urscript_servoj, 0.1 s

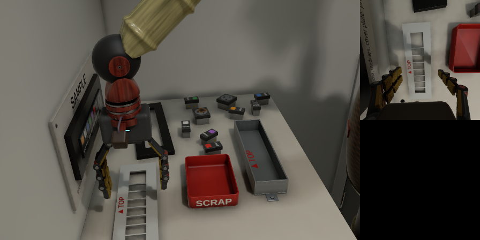R joints -38 54 10 65 0 50 102, 623 467 69, 0 0 -100, -90 -44 0, 104. Torso joints 259. Camera 301 942 544, 35 -79 -50, -92 -38 -5
servoj([-0.6654, 0.9383, 0.1794, 1.1391, 0.0033, 0.8749, 1.7765])
rq_move(54)
set_torso([0.259])

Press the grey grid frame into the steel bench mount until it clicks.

servoj([-0.6646, 0.9390, 0.1869, 1.1443, 0.0068, 0.8533, 1.7727])
